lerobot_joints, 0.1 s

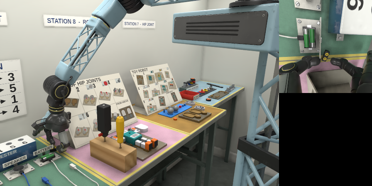R joints -23 88 36 81 89 -35 -96, 572 540 16, 16 8 -98, 90 40 18, 27, tips 0 -26 158, 30 125 157, 0 24 160, -30 125 157. Torso joints 819. Camera -384 599 510, 87 -42 -27, -43 -90 1
{"j1.pos": -23.5, "j2.pos": 87.5, "j3.pos": 35.9, "j4.pos": 80.5, "j5.pos": 89.4, "j6.pos": -35.0, "j7.pos": -95.7, "grip.pos": 18, "thumb_x.pos": 0.0, "thumb_y.pos": -26.4, "thumb_z.pos": 157.6, "index_x.pos": 30.3, "index_y.pos": 124.6, "index_z.pos": 156.9, "middle_x.pos": 0.0, "middle_y.pos": 24.2, "middle_z.pos": 159.8, "ring_x.pos": -30.3, "ring_y.pos": 125.1, "ring_z.pos": 156.5, "t1.pos": 819.4}

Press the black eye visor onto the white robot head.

{"j1.pos": -23.7, "j2.pos": 88.1, "j3.pos": 35.7, "j4.pos": 79.9, "j5.pos": 89.0, "j6.pos": -34.7, "j7.pos": -95.6, "grip.pos": 18, "thumb_x.pos": 0.0, "thumb_y.pos": -26.1, "thumb_z.pos": 157.5, "index_x.pos": 30.3, "index_y.pos": 124.7, "index_z.pos": 156.8, "middle_x.pos": 0.0, "middle_y.pos": 24.7, "middle_z.pos": 159.9, "ring_x.pos": -30.3, "ring_y.pos": 125.7, "ring_z.pos": 156.6, "t1.pos": 819.4}
